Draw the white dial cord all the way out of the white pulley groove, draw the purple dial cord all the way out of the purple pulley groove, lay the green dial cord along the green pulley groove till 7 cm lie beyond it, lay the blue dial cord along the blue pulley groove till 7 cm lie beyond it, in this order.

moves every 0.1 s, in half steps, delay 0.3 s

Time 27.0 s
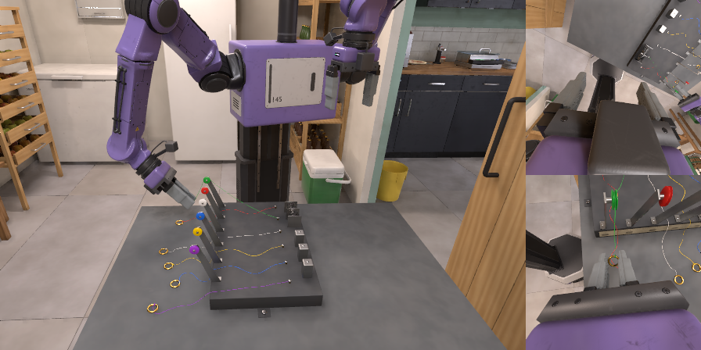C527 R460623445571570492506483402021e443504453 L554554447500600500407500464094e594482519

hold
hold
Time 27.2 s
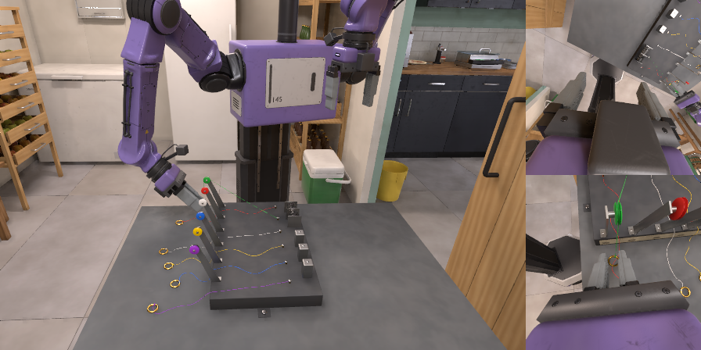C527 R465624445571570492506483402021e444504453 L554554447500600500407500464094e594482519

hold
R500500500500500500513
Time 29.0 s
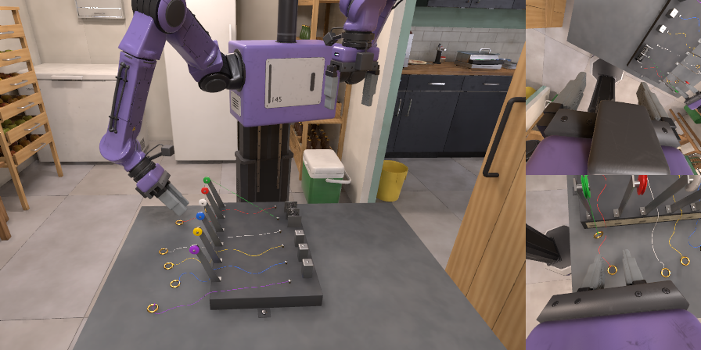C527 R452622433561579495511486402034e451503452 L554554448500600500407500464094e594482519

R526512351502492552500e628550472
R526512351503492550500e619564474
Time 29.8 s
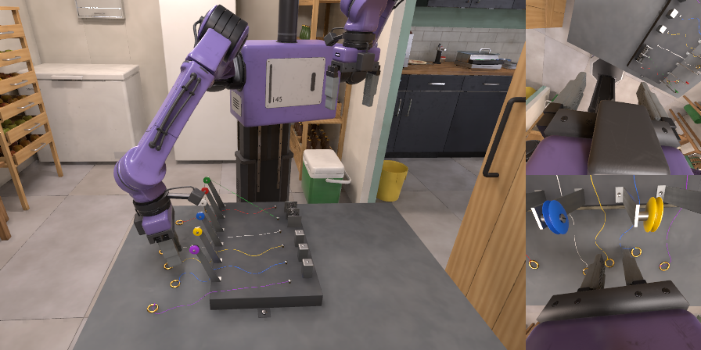C527 R458626390516599504523500403034e483518443 L554554447500600500407500464094e594482519

hold
hold
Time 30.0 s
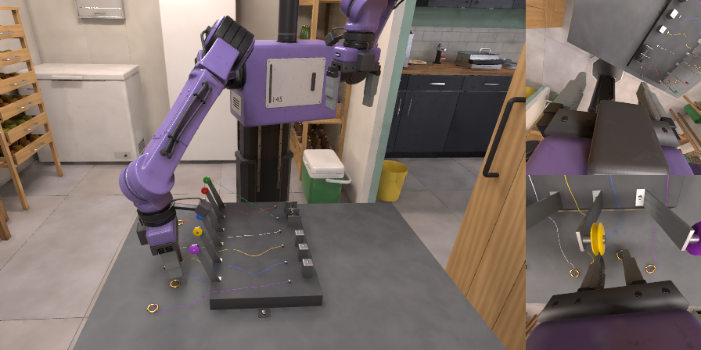C527 R459627385513599504523501403034e484522442 L554554447500600500407500464094e594482519

hold
hold
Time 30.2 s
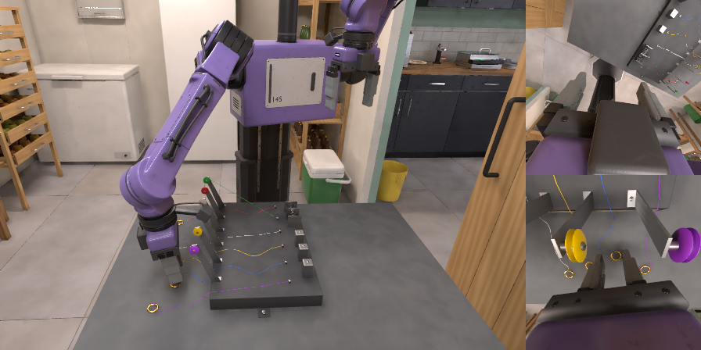C527 R459627384512599504523501403034e484523442 L554554447500600500407500464094e594482519

hold
hold
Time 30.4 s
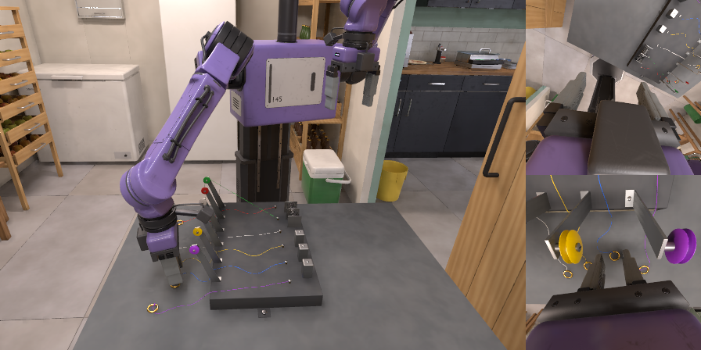C527 R459627384512599503523501403034e484523442 L554554447500600500407500464094e594482519

hold
R500508500
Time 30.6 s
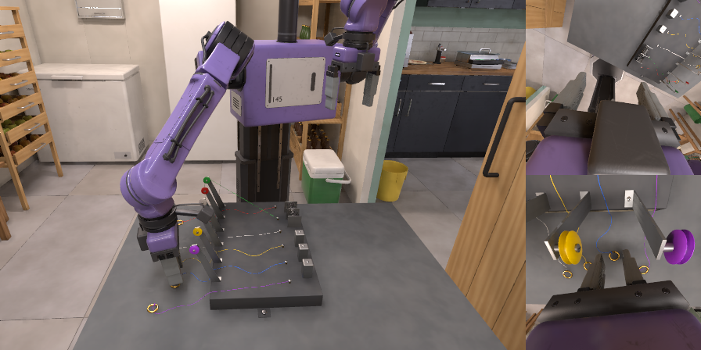C527 R459627383512599503523501403034e484523442 L554554447500600500407500464094e594482519

R500516500
R500526500500498500500
R500532500
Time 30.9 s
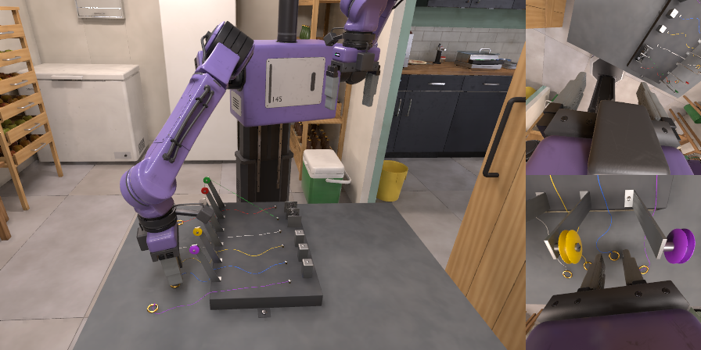C527 R459627383512599503523500403034e484523442 L554554447500600500407500464094e594482519

R498532501
R498528501
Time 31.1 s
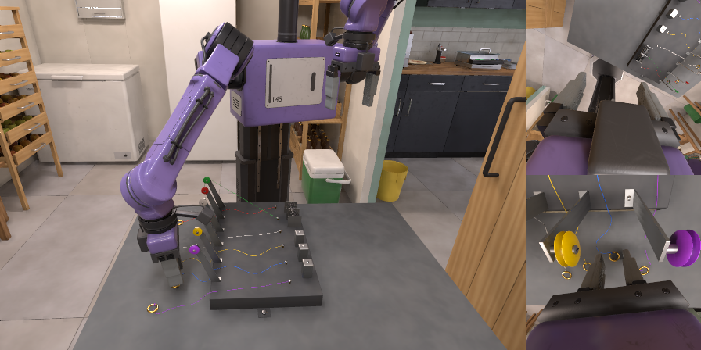C527 R459629383512599503523500403034e484524441 L554554448500600500407500464094e594482519

R500518500
hold
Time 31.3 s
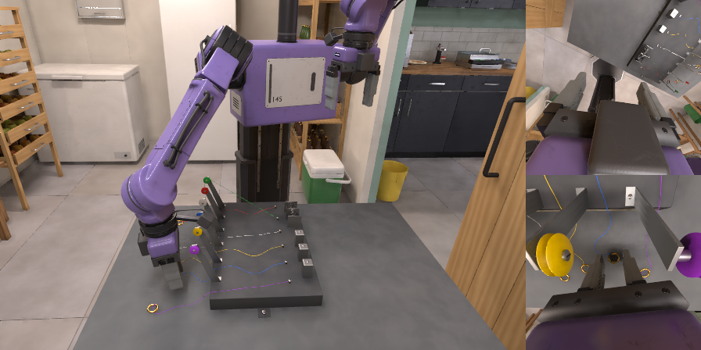C527 R459632383512599504524501403034e483526441 L554554447500600500407500464094e594482519

hold
R500506500500500500482
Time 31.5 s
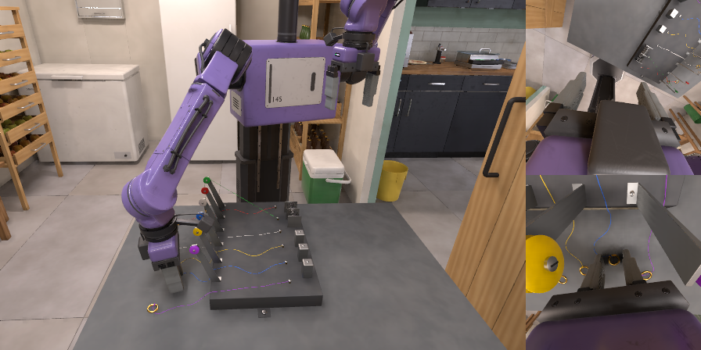C527 R459633383512599503524501403033e483527440 L554554447500600500407500464094e594482519

hold
hold
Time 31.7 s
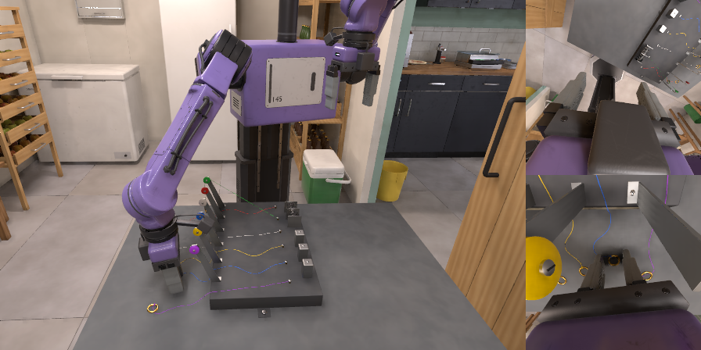C527 R459633383512599503524500403034e483527440 L554554448500600500407500464094e594482519

hold
hold
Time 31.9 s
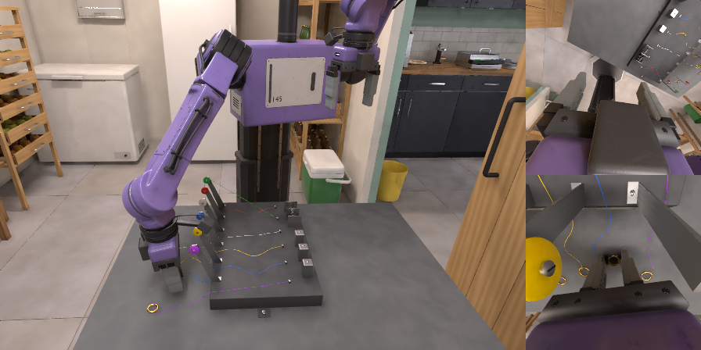C527 R459633383512599503524500403020e483527440 L554554448500600500407500464094e594482519

hold
R496492501500500497500
R492476499500502493500
R481444495498502484500
R473412491494504476500e449444509
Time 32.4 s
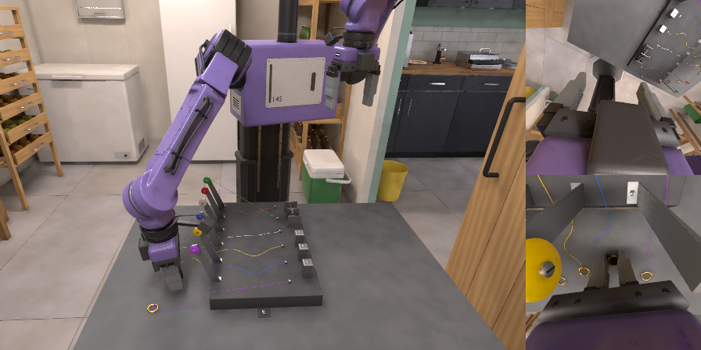C527 R459633383511599503524500403021e483527440 L554554448500600500407500464094e594482519

R463388485493504468500e426436512
R461378482491504459500e408438515
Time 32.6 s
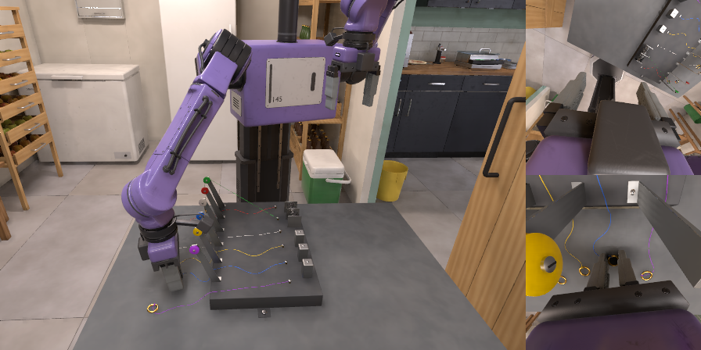C527 R458631383514599503523499403021e481524441 L554554447500600500407500464094e594482519

R463374478492506453500e395444518
R467374477492506451500e390452522
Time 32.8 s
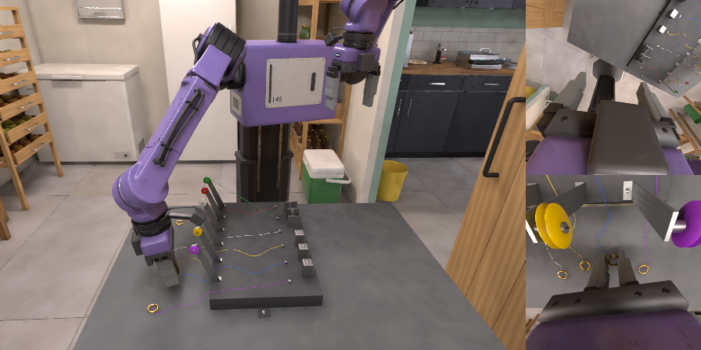C527 R456625382519598501522497403021e477520441 L554554447500600500407500464094e594482519

R482372483491506449500e398452528
R498370494491506449500e410450537
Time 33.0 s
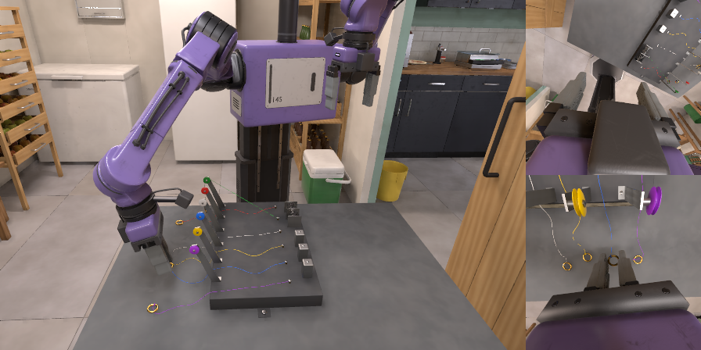C527 R454616381529596498521492402021e469515443 L554554448500600500407500464094e594482519

R518372517491506449500e428438551
R531382544491506452500
